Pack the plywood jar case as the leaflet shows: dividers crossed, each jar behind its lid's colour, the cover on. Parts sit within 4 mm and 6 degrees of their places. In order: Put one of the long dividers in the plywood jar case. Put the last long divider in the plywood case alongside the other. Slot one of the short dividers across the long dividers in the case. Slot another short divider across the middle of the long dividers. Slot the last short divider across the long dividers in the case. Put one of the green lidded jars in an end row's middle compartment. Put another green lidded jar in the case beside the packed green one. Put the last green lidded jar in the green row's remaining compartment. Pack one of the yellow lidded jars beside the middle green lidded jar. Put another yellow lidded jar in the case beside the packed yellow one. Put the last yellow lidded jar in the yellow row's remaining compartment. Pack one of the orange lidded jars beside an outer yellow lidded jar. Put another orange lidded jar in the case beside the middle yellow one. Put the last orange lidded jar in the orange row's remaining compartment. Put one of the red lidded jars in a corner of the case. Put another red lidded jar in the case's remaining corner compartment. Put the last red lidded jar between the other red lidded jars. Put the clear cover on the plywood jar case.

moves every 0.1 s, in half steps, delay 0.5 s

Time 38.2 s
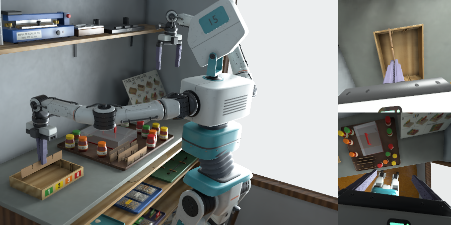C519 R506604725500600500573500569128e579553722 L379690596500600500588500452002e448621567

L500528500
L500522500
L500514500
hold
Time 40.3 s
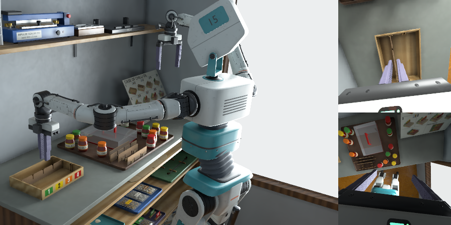C519 R506604725500600500573500569128e579553722 L381685598500600500588501452016e449620565

L581502572
L581502572e489498514
L581502572e485498523
L581500572
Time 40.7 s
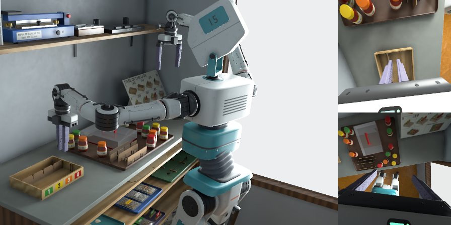C519 R506604725500600500573500569128e579553722 L398680613499600500588501452016e452619561

L581502570500502498500
L579502570
L579500570
L579500570
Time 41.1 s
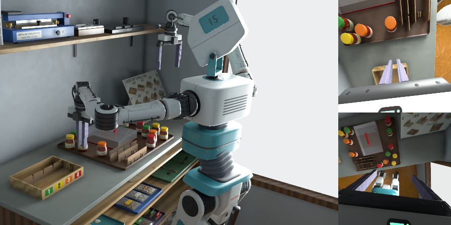C519 R506604725500600500573500569128e579553722 L416680629499600500588501453016e451619562

L579500570e478508567
L577504569e479504569
L572508564
L559520551
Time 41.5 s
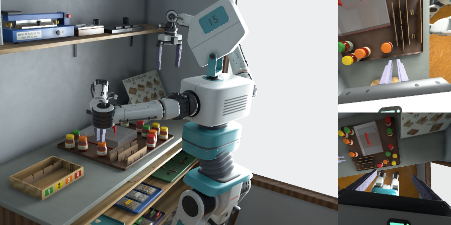C519 R506604725500600500573500569128e579553722 L433680644499600500588501452016e447620569

L540536533
L521544519
L507542508
L502532502
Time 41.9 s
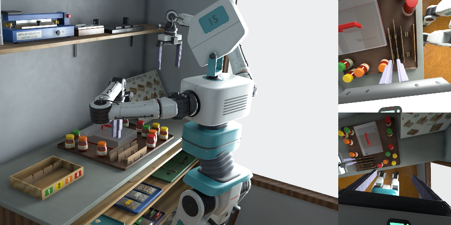C519 R506604725500600500573500569128e580553722 L450681659499600499588501452016e442622584

L500514500
hold
hold
L500514500500502500500
